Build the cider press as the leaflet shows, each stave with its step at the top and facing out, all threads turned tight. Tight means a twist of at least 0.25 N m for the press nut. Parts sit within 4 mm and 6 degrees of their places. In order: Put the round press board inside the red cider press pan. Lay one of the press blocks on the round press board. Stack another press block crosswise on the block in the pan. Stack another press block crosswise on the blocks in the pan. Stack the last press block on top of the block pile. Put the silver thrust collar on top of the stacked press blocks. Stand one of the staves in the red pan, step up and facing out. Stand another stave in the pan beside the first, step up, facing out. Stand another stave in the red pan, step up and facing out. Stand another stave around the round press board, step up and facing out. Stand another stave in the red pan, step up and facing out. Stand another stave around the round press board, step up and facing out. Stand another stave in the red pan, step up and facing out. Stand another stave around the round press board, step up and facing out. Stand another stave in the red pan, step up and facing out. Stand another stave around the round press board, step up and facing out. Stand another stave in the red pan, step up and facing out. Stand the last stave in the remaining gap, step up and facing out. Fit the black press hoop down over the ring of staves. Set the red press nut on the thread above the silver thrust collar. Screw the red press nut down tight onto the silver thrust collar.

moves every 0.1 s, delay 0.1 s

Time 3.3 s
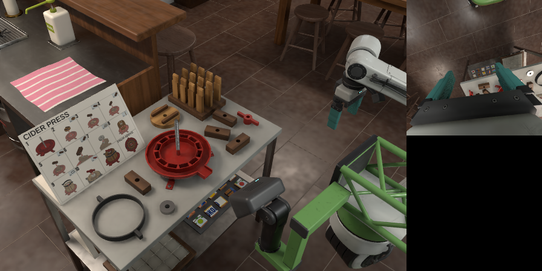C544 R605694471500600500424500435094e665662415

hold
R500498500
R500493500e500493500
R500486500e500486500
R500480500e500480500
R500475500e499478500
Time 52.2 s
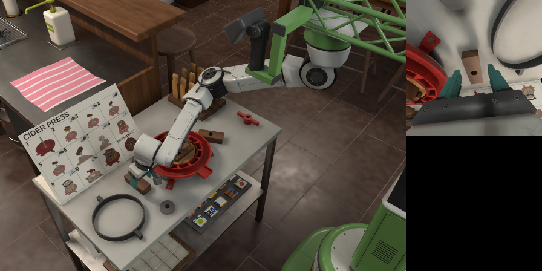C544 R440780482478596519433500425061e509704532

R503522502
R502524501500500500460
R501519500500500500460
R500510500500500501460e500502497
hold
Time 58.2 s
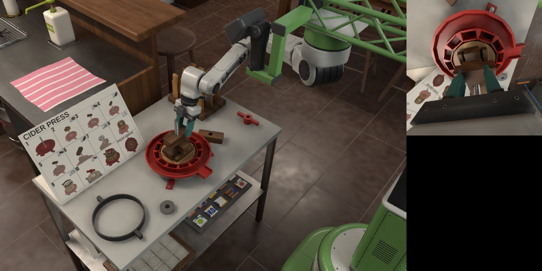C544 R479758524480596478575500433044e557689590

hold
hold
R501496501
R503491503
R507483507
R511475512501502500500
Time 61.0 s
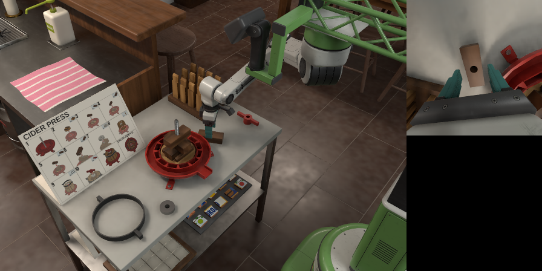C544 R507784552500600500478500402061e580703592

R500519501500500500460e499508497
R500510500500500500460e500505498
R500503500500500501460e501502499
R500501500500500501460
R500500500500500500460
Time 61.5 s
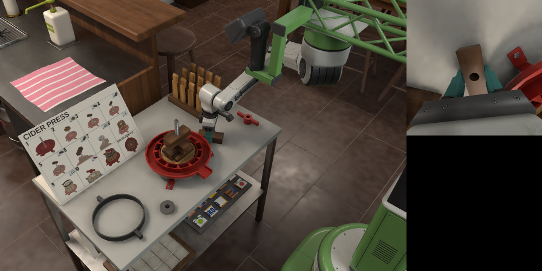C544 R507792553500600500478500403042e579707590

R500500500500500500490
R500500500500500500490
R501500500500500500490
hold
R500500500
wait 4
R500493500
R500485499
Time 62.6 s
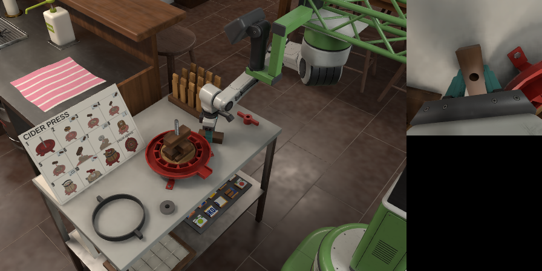C544 R507792553500600500478500403042e580707590

R497470497500502500500
R494457494500503500500e493479507
R491446491500504500500e487474507
R488439488500505500500e484473506
R487436486500506499500e481471505
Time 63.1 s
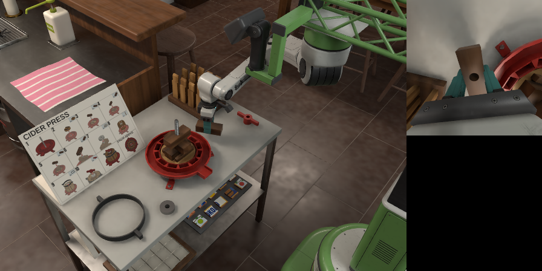C544 R504774551499600500474500403042e577699593

R485436484500506499500e477468504
R481440481500508500500e471469500
R476444476500510500500e464472495
R469453469500513500500e453476487
R463463463500516500500e447479481
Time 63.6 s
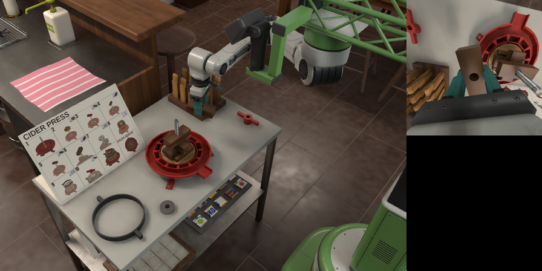C544 R495741541500600500461500408042e563683593

R462476460499517500500e449487477
R464487462499516500500e453493474
R471495471500512500500
R480498480500508501500
R489499489500505501500
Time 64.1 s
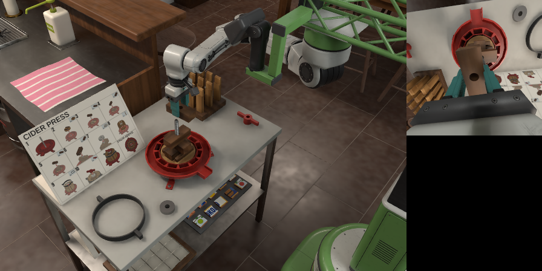C544 R478730523501600500438500421042e538677582

R494500494
R498500498500501500500
hold
hold
R500499500
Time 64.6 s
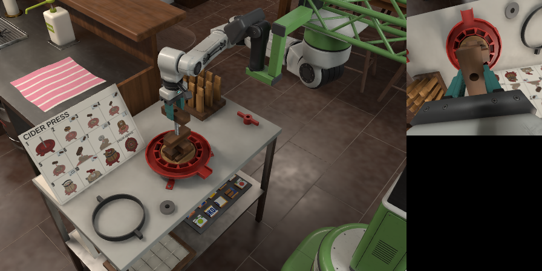C544 R473730518500600500433500426042e534677579

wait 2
R500504500
R500509501
R500512501
R500513500
R500515500
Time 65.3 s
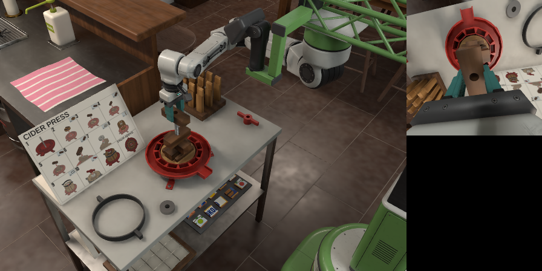C544 R473733519500600500433500426042e535679579

R500517500
R501524500e502513499
R501530500e502513499
R500528500
R500521500
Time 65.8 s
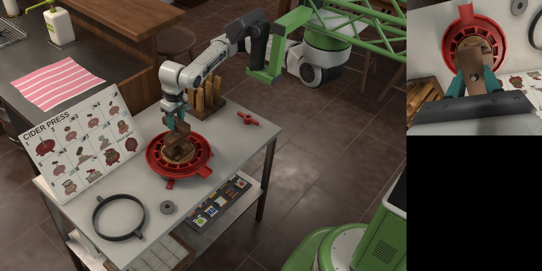C544 R473745519500600500433500426042e535685578

R500512500
R500506500
hold
hold
R501500500500500500510
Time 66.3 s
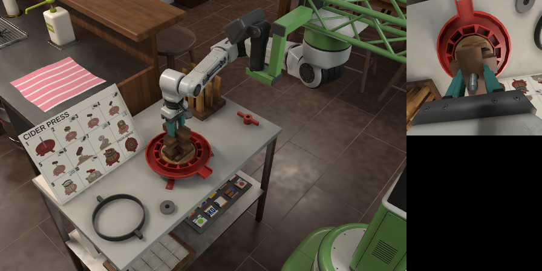C544 R473751519500600500433500426042e536689578

hold
hold
hold
R500498499
R500493499
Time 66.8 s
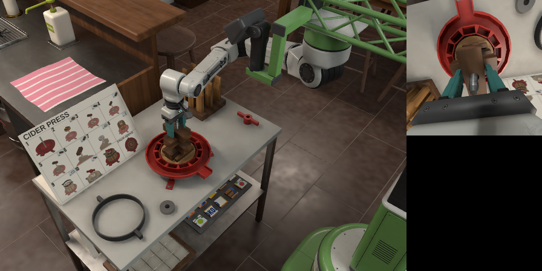C544 R473752519500600500433500426052e536689578

R500487499
R502479498
R506473493
R515477481500501500500e496489499
R524486467500502500520e492492495
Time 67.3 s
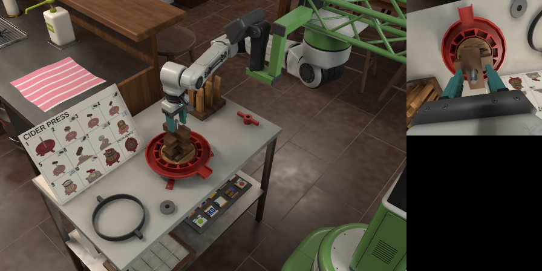C544 R475742516500600500433500426052e535685578

R527498456500502500500
R524509451500503500500
R512522449500503500500
R498532449500503500500
R486539452500503500500e472523460
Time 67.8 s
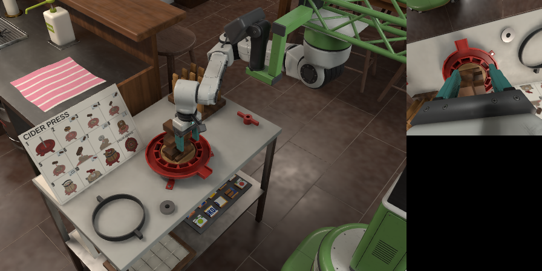C544 R485746492500600500430500429070e527688570

R479542456500503500500e475522459
R474544460499503500500e479522458
R472544462499502500500e482522457
R473541465500502501500e485520457
R476537469500502501500e488517460
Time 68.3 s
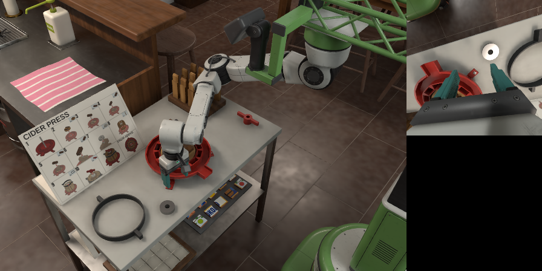C544 R473769470501600500426501433072e514700547

R482528477
R487519484499501501500
R491510491
R495505495
R498502498500500500500
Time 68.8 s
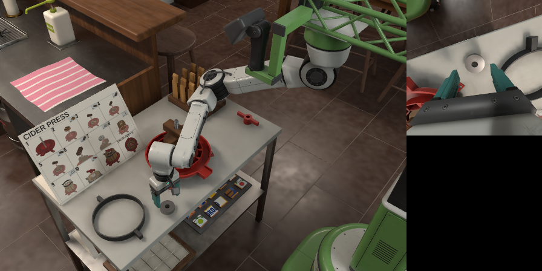C544 R466780460500600500424500435072e510706532

hold
hold
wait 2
R500504501
R501510501
R501518501
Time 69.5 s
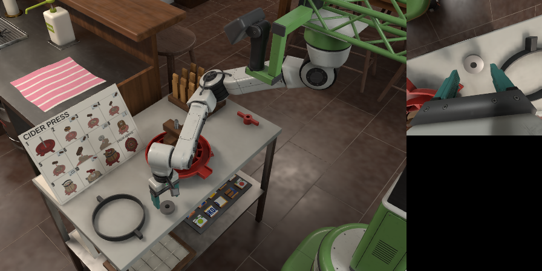C544 R466781460500600500424500434072e510707531

R501523501e503509496
R501522501
R500516501500500500460
R500510500500500500460
R500505499500500501460
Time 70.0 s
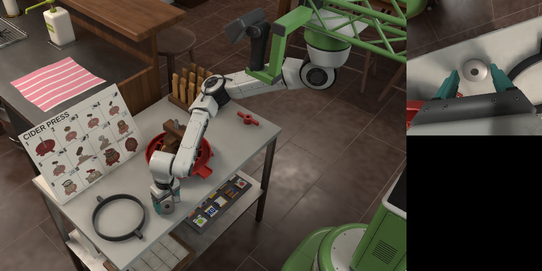C544 R466791460500600500424500435072e512711530

R500502499500500501460
R500500500500500500460
R500500500500500500490
R500500500500500500490
R500500500500500500490
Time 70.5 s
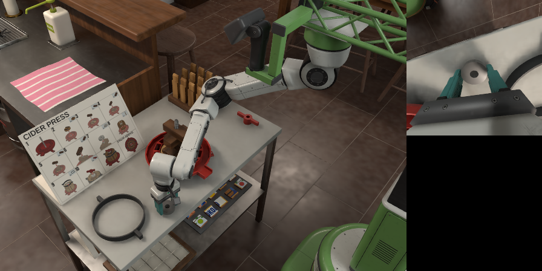C544 R466793460500600500424500435056e512712529

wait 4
R500493501
R501484503
R501469509e497484516
R502458518e498478525
R503447527e501474533
R505443534e505472538
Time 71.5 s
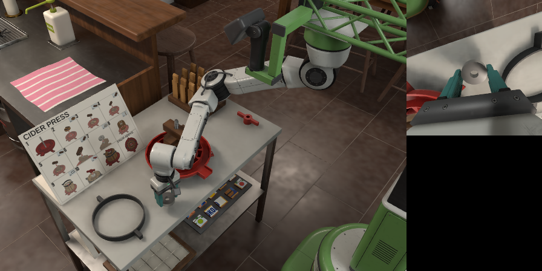C544 R466782464499600500424499435056e512707536

R505441538e508470539
R505442539e510469537
R505442540e512468536
R506443541e514468534
R506445543e517469533
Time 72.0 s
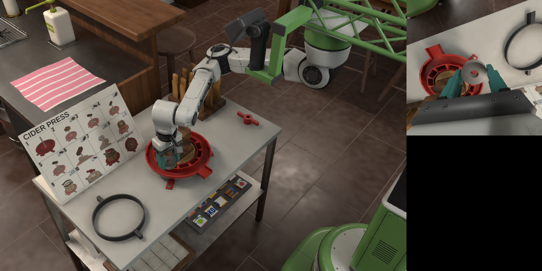C544 R469752483499600500424499435056e516691556

R506450547e521471533
R507462552e526479533
R507476553e530487532
R506491544e526494525
R504501532e519499517
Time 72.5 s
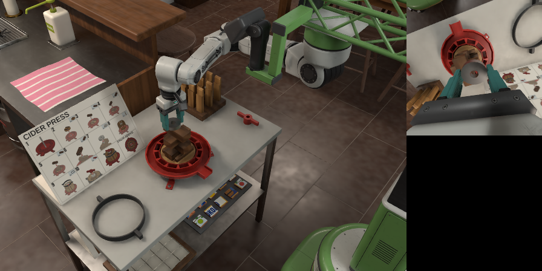C544 R472730509499600500424500435056e529679574

R503505518
R501503509
R500501503
hold
hold
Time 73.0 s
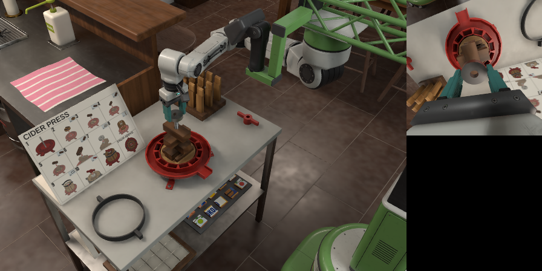C544 R473731518500600500425500434056e535679579

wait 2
R501503501
R501508501
R501511501
R500512500
R500514500
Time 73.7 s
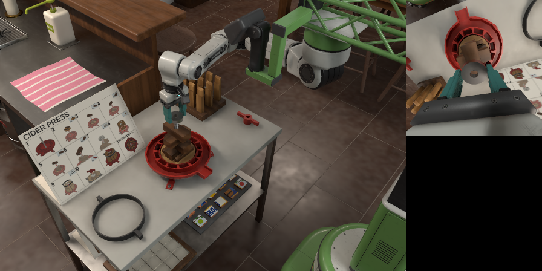C544 R473734519500600500424500435056e535681579

R500516500
R501516500
R501516499
R500511499
R500506500
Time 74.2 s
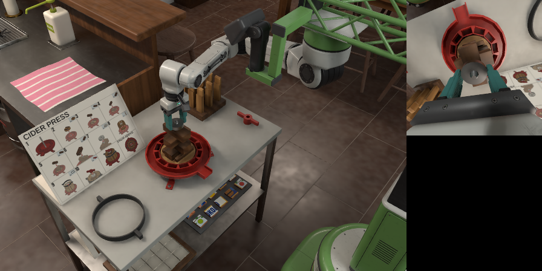C544 R473743519500600500424500435056e536687578

hold
hold
hold
R500500500500500499510
R500500500500500499508
hold
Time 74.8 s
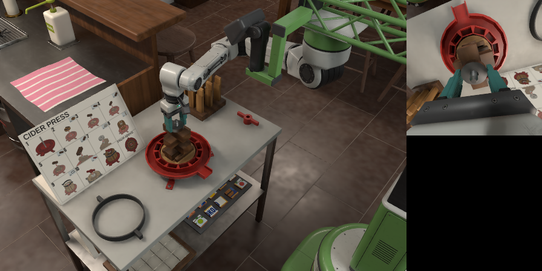C544 R473745519500600500424500435056e536688578

hold
hold
hold
R500497500e500494501
R500491500
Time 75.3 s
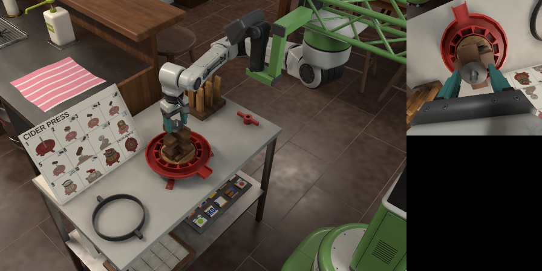C544 R473745519500600500424500435064e536688578

R501480500
R501468502
R503459507
R505454515500499500500
R508461526500499500460e515476513
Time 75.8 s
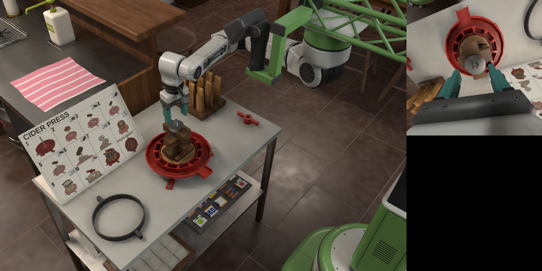C544 R474735520500600500424500435064e536680579

R511476537500499500460e524484517
R514493545500498500460e534495521
R516506553500497500460
R517515556500497500468
R517521556500498500500
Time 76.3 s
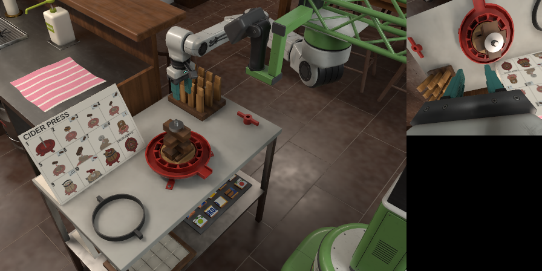C544 R480722541500600500427500432043e550675589

R517525555500498500500e539512513
R517528553500498500500
R516529553501498500500
R515531552501498500500
R515530549500498500500
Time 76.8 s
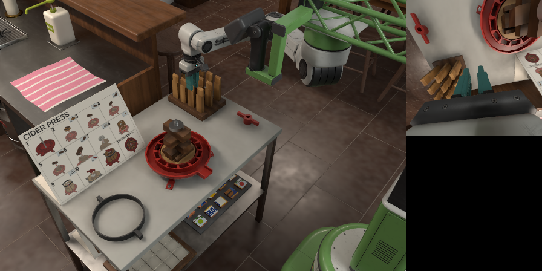C544 R488734567500600500429499429020e571683596

R514528544500498500500e523509502
R512522536501498500500
R508516526
R505510517
R503505509
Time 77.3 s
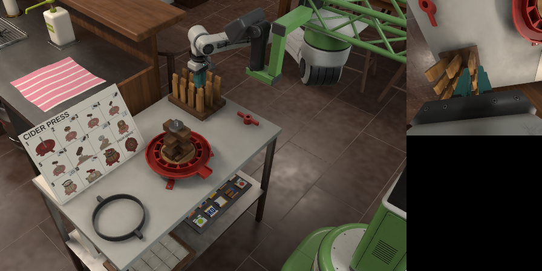C544 R495750591500600500432500427020e581688596

R501501504
R500500501
hold
hold
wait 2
R500505499
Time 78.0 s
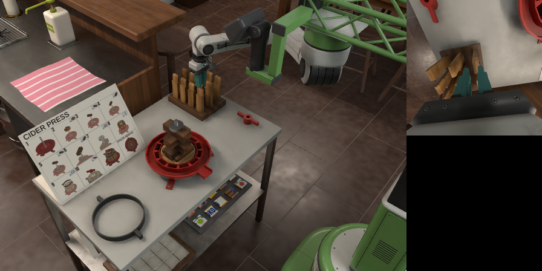C544 R496751594500600500432500427020e582689596

R499512498
R499517498
R499519499500500500481
R500515500
R500507500
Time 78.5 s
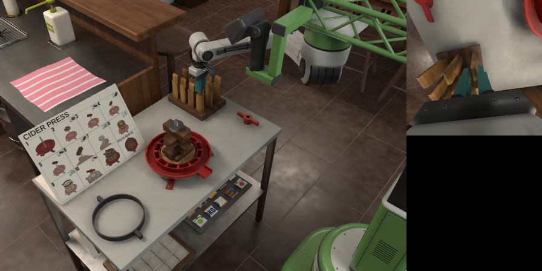C544 R496759594500600500432500427020e581693595

hold
R500501499
hold
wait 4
R501494500
R501485500
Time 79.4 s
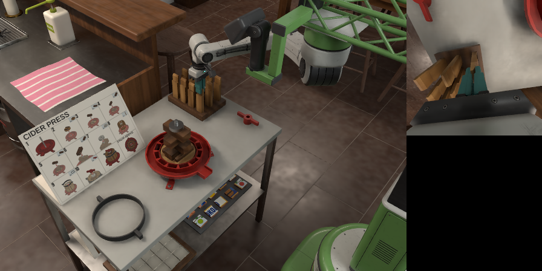C544 R495760594500600500432500427008e581694595

R501469499e502480505
R503459497500499500500
R510460491499498500500
R516469483499497500500
R518481469500495500500
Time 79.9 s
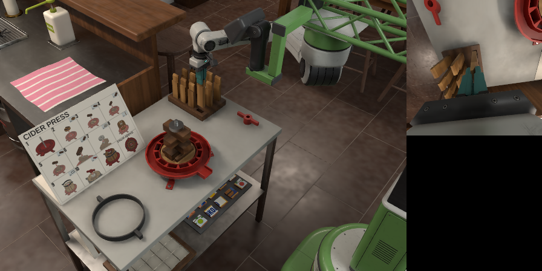C544 R497744592500600500433500426008e584686597

R516490456500493500500e508496501
R509496443500492500500e496499500
R503498436500491499500e483501499
R498499432499491499500e472504497
R496500432499491500500e466505495
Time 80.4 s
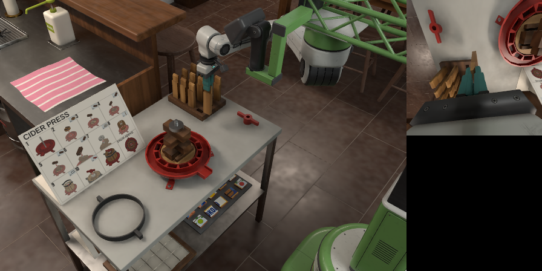C544 R504739567500600501443500418008e584684598

R495500432500491500500e458504492
R494500432500491500500e452504488
R493499432499491500500e448503484
R491500433499491500500
R487500434500491500500
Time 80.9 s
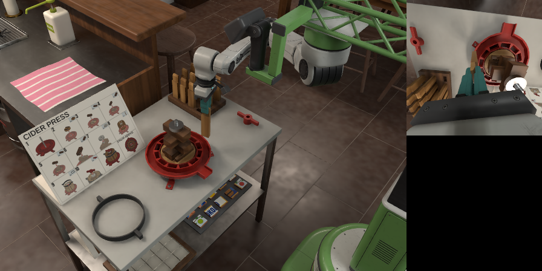C544 R501739531500600500457500410008e561686592

R481499436500491500500
R470499442499491500500
R460500452499491500500e449498460
R453501469500493500500e461494467
R451501487500494501500e473495474
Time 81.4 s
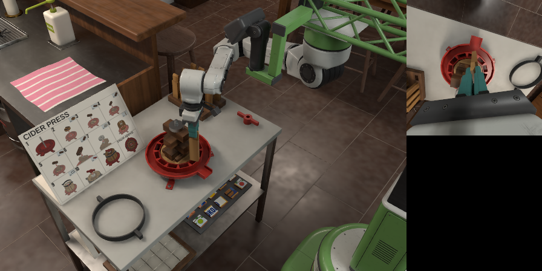C544 R488739499501600500473500404008e530687573

R459501502e486496486
R471501510500498501500
R483501511
R491500507
hold
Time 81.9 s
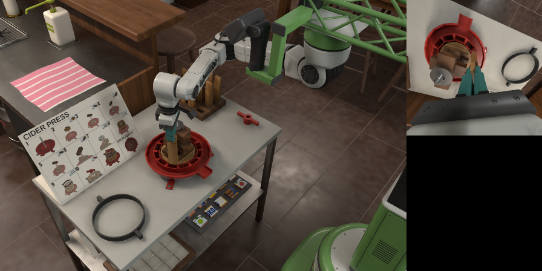C544 R470740498500600500479500402008e522685566

R499500502
R500500501
hold
hold
R500504501499500500500
R500510501
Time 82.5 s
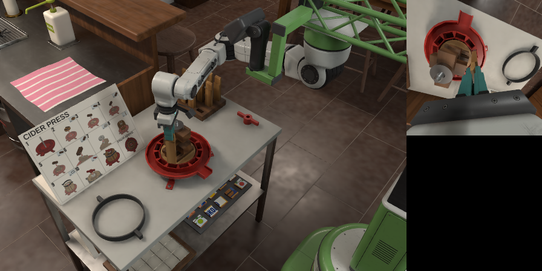C544 R469740498500600500479500402008e522685566

R500514501
R500515500
R500515500
R500515500
R500511500
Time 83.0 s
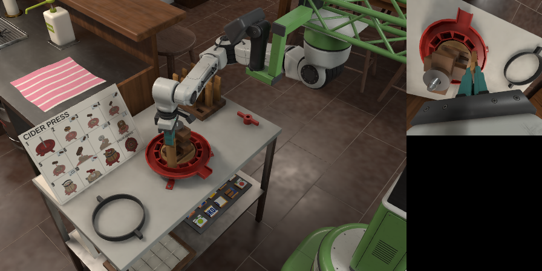C544 R469746499500600499479499402008e523690566

R501507500
R500503500
hold
hold
R500500500500500500510
R500500500500500500509
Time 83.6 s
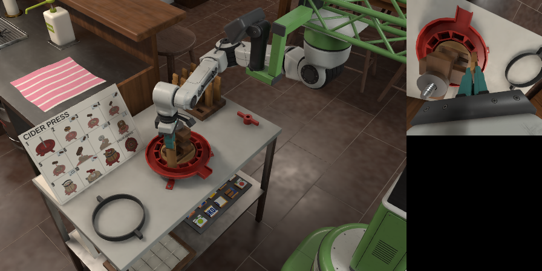C544 R469750499500600499479499402008e524692565

hold
hold
hold
hold
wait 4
R500497500e499495501
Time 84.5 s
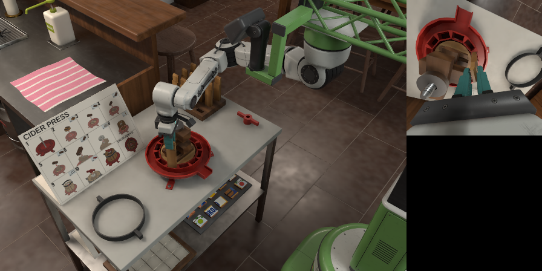C544 R469750499500600499479499402017e524692565

R500491500
R501479501
R501467503
R502460513500502500500
R505459527500504500500e513476519
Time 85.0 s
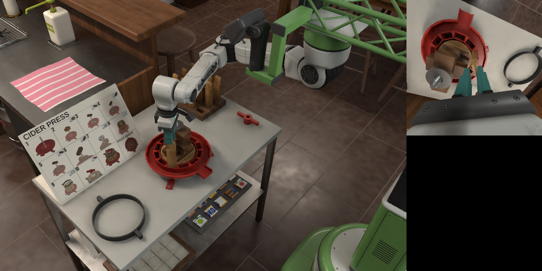C544 R469744499500600499479499402017e523687567

R507465542500506500503e523477527
R509475553500508500500
R510486560500509499500
R511494563500509499500
R511502563500510500500e539501525
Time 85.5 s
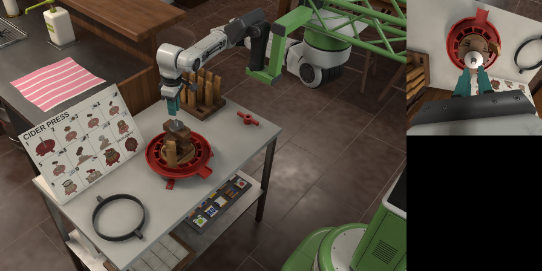C544 R472727519500600499469499405020e536678580

R511508563501510500500e539503522
R511514562501509500500e537506518
R510519560500509500500e534511514
R510521559500509500500e531511511
R510523559501509500500e529510509
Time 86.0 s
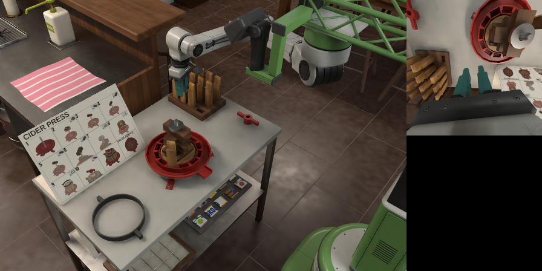C544 R478732556500600499452499412020e557681591

R510524559501508500500
R510525558500508500500
R510523555500508500500
R509521551501508500500e513506502
R507517542501507500500
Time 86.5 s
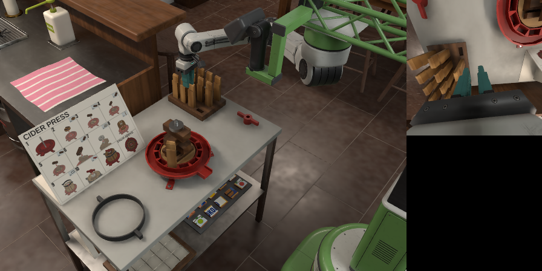C544 R483745587500600499439499421020e569688594

R505512531501505500500
R504508520
R502504511
R501501504500501500500
R500500501
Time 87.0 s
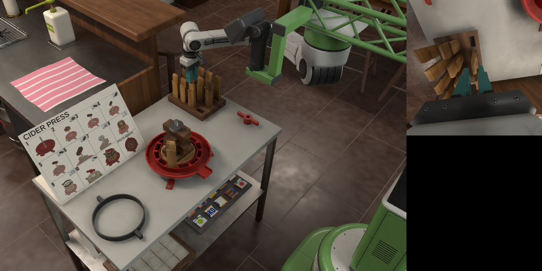C544 R486751602500600500433500426020e572690595

hold
hold
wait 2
R500505499
R500512499
R500518500
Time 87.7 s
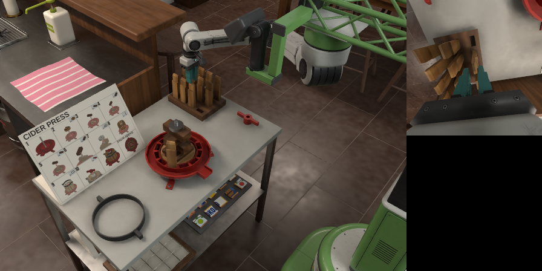C544 R486752602500600500432500426020e572690594

R500519500500500501480
R500514500
R500507500
R500502500
hold
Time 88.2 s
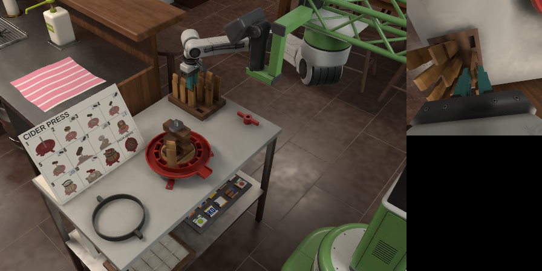C544 R486759602500600500432499426020e572695593

hold
hold
hold
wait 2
R500493500e499492502
R500484500
